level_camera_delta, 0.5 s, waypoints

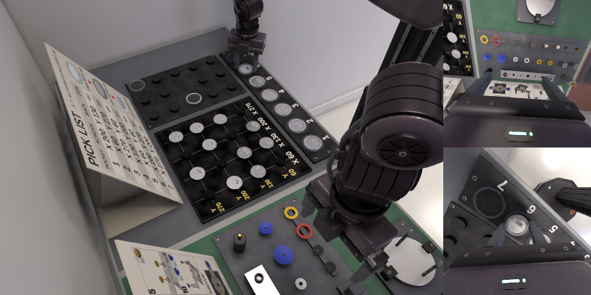R 65 716 902, 0 100 0, 96 0 -30, 50. L 160 506 211, 0 100 0, 47 0 -88, 110. Base. Camera 742, -2 79 62, 100 2 0

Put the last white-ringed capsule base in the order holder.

R500500500500500500510 L500499500500500500500 B500500500
